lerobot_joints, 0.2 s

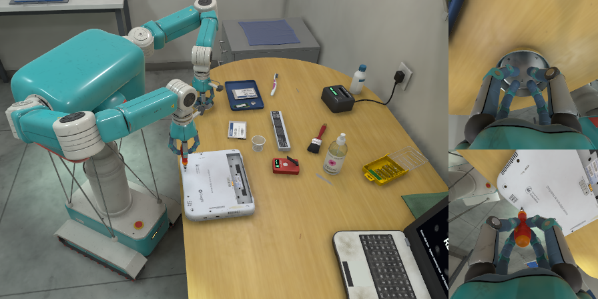R joints 115 43 -85 93 111 -86 127, 471 -76 876, 1 -1 -100, 59 -81 2, 17, tips 0 -16 122, 14 0 122, 0 14 122, -16 0 122. L joints 81 87 -70 140 -85 81 16, 332 292 775, 0 0 -100, 58 -82 0, 22, tips 0 17 123, 17 0 123, 0 -18 124, -17 0 123. Torso joints 250. Base. Camera 921 -764 1674, -30 65 -69, 90 44 3
{"right_j1.pos": 115.0, "right_j2.pos": 42.6, "right_j3.pos": -85.0, "right_j4.pos": 92.9, "right_j5.pos": 110.8, "right_j6.pos": -85.6, "right_j7.pos": 126.5, "right_grip.pos": 13, "right_thumb_x.pos": 0.0, "right_thumb_y.pos": -15.7, "right_thumb_z.pos": 121.6, "right_index_x.pos": 14.0, "right_index_y.pos": 0.0, "right_index_z.pos": 122.0, "right_middle_x.pos": 0.0, "right_middle_y.pos": 14.3, "right_middle_z.pos": 121.9, "right_ring_x.pos": -16.2, "right_ring_y.pos": 0.0, "right_ring_z.pos": 122.0, "left_j1.pos": 80.9, "left_j2.pos": 87.3, "left_j3.pos": -70.1, "left_j4.pos": 139.9, "left_j5.pos": -85.0, "left_j6.pos": 80.9, "left_j7.pos": 16.2, "left_grip.pos": 17, "left_thumb_x.pos": 0.0, "left_thumb_y.pos": 17.4, "left_thumb_z.pos": 123.3, "left_index_x.pos": 17.3, "left_index_y.pos": 0.0, "left_index_z.pos": 123.5, "left_middle_x.pos": 0.0, "left_middle_y.pos": -17.5, "left_middle_z.pos": 123.5, "left_ring_x.pos": -17.5, "left_ring_y.pos": 0.0, "left_ring_z.pos": 123.4, "t1.pos": 250.2, "forward.pos": 0.0, "left.pos": 0.0, "turn_left.pos": 0.0}

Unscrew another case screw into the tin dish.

{"right_j1.pos": 112.3, "right_j2.pos": 42.6, "right_j3.pos": -82.0, "right_j4.pos": 93.7, "right_j5.pos": 108.3, "right_j6.pos": -86.9, "right_j7.pos": 98.2, "right_grip.pos": 1, "right_thumb_x.pos": 0.0, "right_thumb_y.pos": 14.1, "right_thumb_z.pos": 97.6, "right_index_x.pos": -24.9, "right_index_y.pos": 7.0, "right_index_z.pos": 86.1, "right_middle_x.pos": 5.0, "right_middle_y.pos": -23.7, "right_middle_z.pos": 86.9, "right_ring_x.pos": 22.7, "right_ring_y.pos": 7.0, "right_ring_z.pos": 87.0, "left_j1.pos": 80.9, "left_j2.pos": 87.2, "left_j3.pos": -70.1, "left_j4.pos": 139.8, "left_j5.pos": -85.0, "left_j6.pos": 80.9, "left_j7.pos": 16.2, "left_grip.pos": 17, "left_thumb_x.pos": 0.0, "left_thumb_y.pos": 17.5, "left_thumb_z.pos": 123.6, "left_index_x.pos": 17.4, "left_index_y.pos": 0.0, "left_index_z.pos": 123.5, "left_middle_x.pos": 0.0, "left_middle_y.pos": -17.7, "left_middle_z.pos": 123.5, "left_ring_x.pos": -17.8, "left_ring_y.pos": 0.0, "left_ring_z.pos": 123.7, "t1.pos": 250.5, "forward.pos": 0.0, "left.pos": 0.0, "turn_left.pos": 0.0}
